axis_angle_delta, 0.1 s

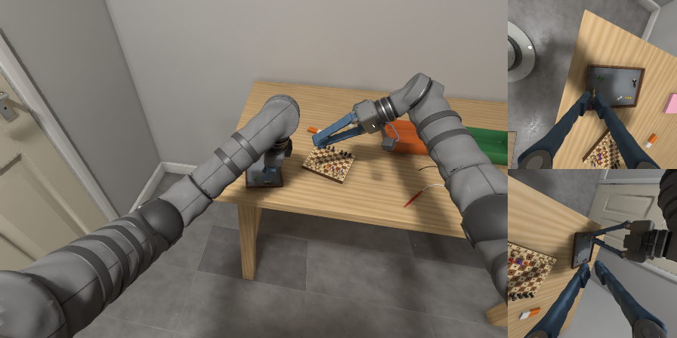R 689 -39 165, -8 78 -62, -50 50 70, 10. L 630 91 65, 22 11 -97, 96 17 23, 7. Camera 99 17 629, 68 15 -71, 21 -98 0

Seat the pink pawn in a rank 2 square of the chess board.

left position: -0.5 -0.9 0.1; rotation: -0.50 -0.18 0.85 23.6; gripper: 0.8
